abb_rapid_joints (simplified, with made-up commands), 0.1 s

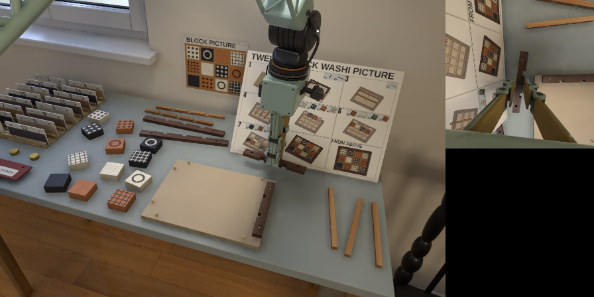R joints 17 55 81 0 44 82, 911 -269 62, 0 0 -100, -99 15 0, 21. Torso joints 143. Camera 193 -326 614, 77 22 -60, 30 -96 3
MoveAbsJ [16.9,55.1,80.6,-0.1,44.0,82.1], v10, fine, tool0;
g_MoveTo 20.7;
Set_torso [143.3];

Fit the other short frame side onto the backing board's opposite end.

MoveAbsJ [15.5,52.8,84.5,0.2,42.9,71.8], v200, fine, tool0;
g_MoveTo 0.0;
